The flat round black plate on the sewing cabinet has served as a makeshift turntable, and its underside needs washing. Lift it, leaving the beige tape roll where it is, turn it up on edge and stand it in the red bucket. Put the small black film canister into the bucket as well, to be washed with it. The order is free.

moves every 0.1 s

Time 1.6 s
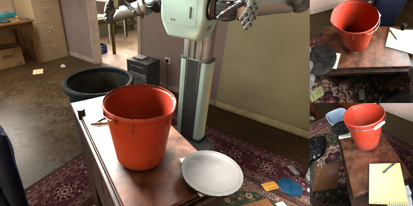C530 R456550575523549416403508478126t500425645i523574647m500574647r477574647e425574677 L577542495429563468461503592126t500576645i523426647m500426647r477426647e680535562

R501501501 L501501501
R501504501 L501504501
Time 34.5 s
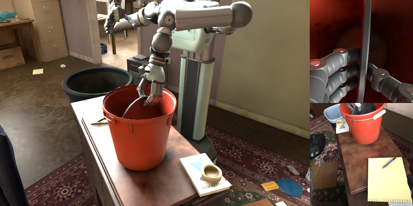C530 R456568575523549416403508478126t500425645i523574647m500574647r477574647e426592677 L492611451474591468423500564003t500511644i523491647m500491647r477491647e583539490

hold
hold
L501502500
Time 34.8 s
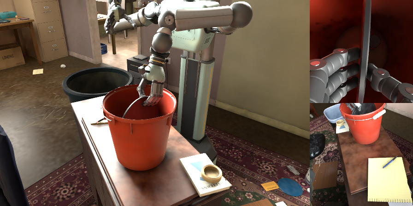C530 R456568575523549416403508478126t500425645i523574647m500574647r477574647e426592677 L492611451473591468423500564003t500511644i523491647m500491647r477491647e583539490

L501504500
L501506501
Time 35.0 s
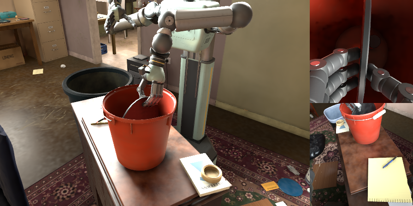C530 R456568575524549416403508478126t500425645i523574647m500574647r477574647e426592677 L492612451473591468423500564003t500511644i523491647m500491647r477491647e583540489

L501506501
L501506500
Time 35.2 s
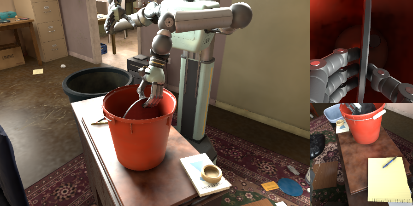C530 R456568575524549416403508478126t500425645i523574647m500574647r477574647e426592677 L492613451473591468423500564003t500511644i523491647m500491647r477491647e582540489

L501506500500500500500
L501506500
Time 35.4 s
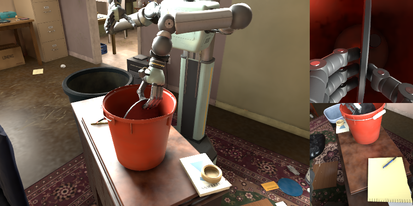C530 R456568575524549416403508478126t500425645i523574647m500574647r477574647e426592677 L492614451474591468423500564003t500511644i523491647m500491647r477491647e582541489

L501506500
L501506500
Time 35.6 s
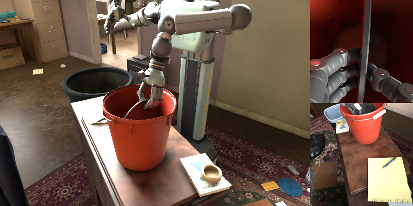C530 R456568575524549416403508478126t500425645i523574647m500574647r477574647e426592677 L492616451474591468423500564003t500511644i523491647m500491647r477491647e582541489

L502506500
L502506501
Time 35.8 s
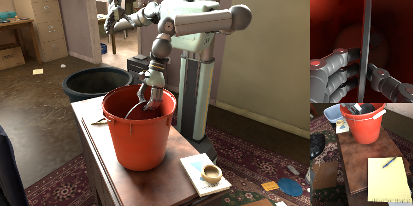C530 R456568575524549416403508478126t500425645i523574647m500574647r477574647e426592677 L492617451474591468423500564003t500511644i523491647m500491647r477491647e582542489

L501507501
L501507500
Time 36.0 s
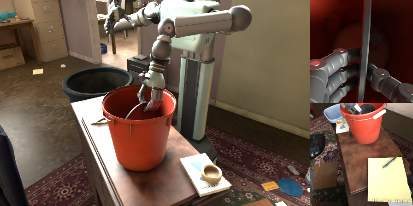C530 R456568575524549416403508478126t500425645i523574647m500574647r477574647e426592677 L492618451474591468423500564002t500511644i523491647m500491647r477491647e582543489

L501506500
L501499500t500486494r500512494
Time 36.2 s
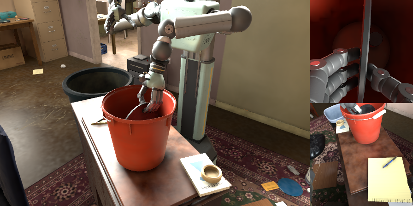C530 R456567576523549416403508478126t500425645i523574647m500574647r477574647e426592677 L492619451473591468423500564002t500511644i523491647m500491647r477491647e582543489

hold
hold
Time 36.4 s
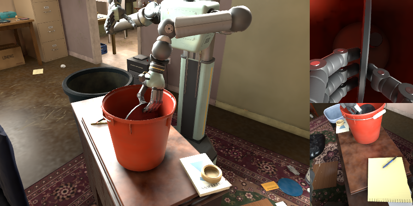C530 R455568575524549416403508478126t500425645i523574647m500574647r477574647e426592677 L492619451474591468423500564003t500511644i523491647m500491647r477491647e582543489

hold
hold
hold
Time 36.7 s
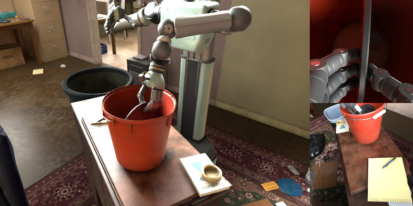C530 R456568575524549416403508478126t500425645i523574647m500574647r477574647e426592677 L492618451474591468423500564003t500511644i523491647m500491647r477491647e582543489

Lt500492497i500506497m500506497r500507497
L501499501t500499500i500501500m500501500r500501500
L502495501t500501500i500499500m500499500r500499500
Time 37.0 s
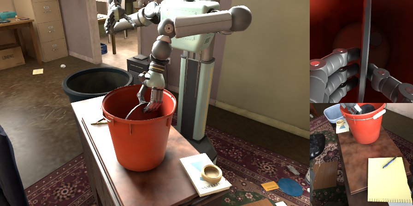C530 R456568575524549416403508478126t500425645i523574647m500574647r477574647e426592677 L492618451474591468423500564004t500512644i523490647m500490647r477490647e582543489

L502491502
L503484503t500501499i500499499m500499499r500499499
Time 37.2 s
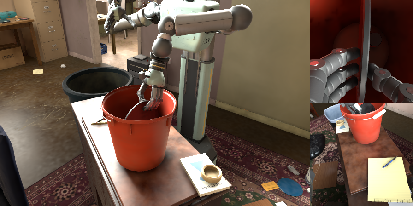C530 R456568575524549416403508478126t500425645i523574647m500574647r477574647e426592677 L492616452473591468423500564006t500513645i523489647m500489647r477490647e583542489

L505478505
L505469506t500504500i500496500m500496500r500496500
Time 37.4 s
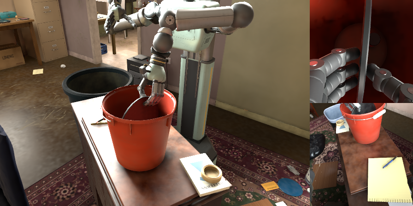C530 R456568575524549416403508478126t500425645i523574647m500574647r477574647e426592677 L493610453473591468423500564007t500514644i523489646m500489646r477489646e584539489

L506464506t500510500i500491500m500491500r500491500e503477507
L506462506t500512501i500488500m500488500r500488500e502468511
